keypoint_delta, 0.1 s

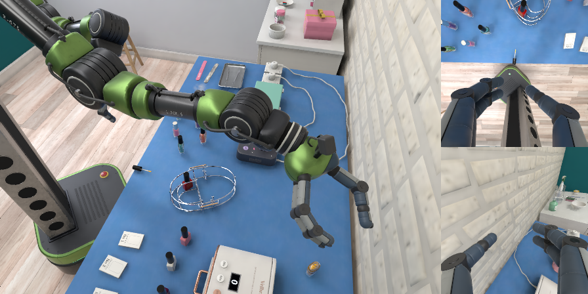R 189 418 212, 35 34 -87, -93 0 -37, 59, tips 0 -38 145, 12 38 147, -12 38 147. L -304 581 663, 0 100 0, -32 0 -95, 35, tips 0 27 145, 12 -25 147, -12 -25 147. Camera 1609, 0 74 67, 100 0 0

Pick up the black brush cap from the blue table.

R500528500496500498504500501t500500500i500500500m500500500 L500528500498501496500501504t500500500i500500500m500500500
